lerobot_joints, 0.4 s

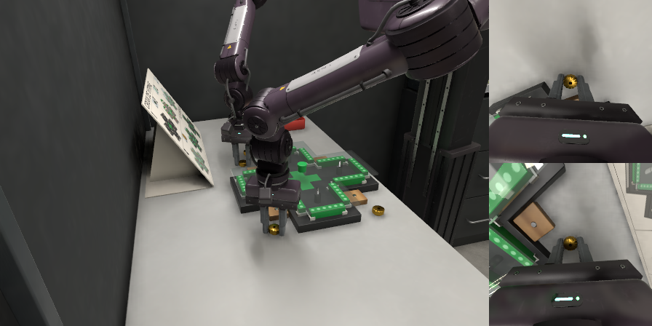R joints 70 48 -118 91 -47 -14 -98, 401 -266 15, 0 0 -100, 76 -66 0, 26. L joints 64 15 -104 67 -61 -15 10, 466 67 15, -1 0 -100, 75 -66 -1, 26. Torso joints 909. Base. Camera 747 624 511, -32 -82 -46, -92 39 -6
{"right_j1.pos": 70.4, "right_j2.pos": 48.4, "right_j3.pos": -117.8, "right_j4.pos": 91.5, "right_j5.pos": -47.4, "right_j6.pos": -13.9, "right_j7.pos": -98.0, "right_grip.pos": 24, "left_j1.pos": 64.3, "left_j2.pos": 14.8, "left_j3.pos": -104.5, "left_j4.pos": 66.6, "left_j5.pos": -61.0, "left_j6.pos": -14.7, "left_j7.pos": 10.1, "left_grip.pos": 24, "t1.pos": 909.3, "forward.pos": 0.0, "left.pos": 0.0, "turn_left.pos": 0.0}

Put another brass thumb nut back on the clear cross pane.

{"right_j1.pos": 76.4, "right_j2.pos": 53.6, "right_j3.pos": -116.2, "right_j4.pos": 101.0, "right_j5.pos": -54.2, "right_j6.pos": -14.6, "right_j7.pos": -96.4, "right_grip.pos": 13, "left_j1.pos": 69.0, "left_j2.pos": 19.9, "left_j3.pos": -100.6, "left_j4.pos": 79.5, "left_j5.pos": -68.6, "left_j6.pos": -16.3, "left_j7.pos": 23.6, "left_grip.pos": 13, "t1.pos": 908.9, "forward.pos": 0.0, "left.pos": -0.1, "turn_left.pos": 0.0}
